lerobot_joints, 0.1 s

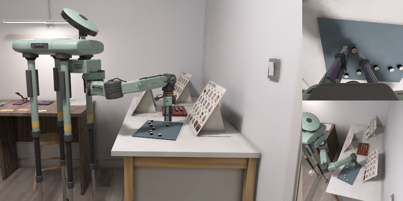R joints 52 94 -83 106 96 -95 49, 708 10 50, 0 1 -100, 10 -99 -1, 25. Torso joints 610. Base. Camera 1022 -1515 462, -26 95 -19, 96 27 1
{"j1.pos": 52.4, "j2.pos": 94.3, "j3.pos": -83.3, "j4.pos": 106.4, "j5.pos": 96.3, "j6.pos": -95.0, "j7.pos": 48.6, "grip.pos": 21, "t1.pos": 610.4, "forward.pos": 0.0, "left.pos": 0.0, "turn_left.pos": 0.0}

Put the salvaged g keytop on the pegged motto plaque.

{"j1.pos": 52.8, "j2.pos": 94.2, "j3.pos": -83.5, "j4.pos": 106.4, "j5.pos": 95.7, "j6.pos": -95.1, "j7.pos": 46.9, "grip.pos": 21, "t1.pos": 610.2, "forward.pos": 0.0, "left.pos": 0.0, "turn_left.pos": 0.0}
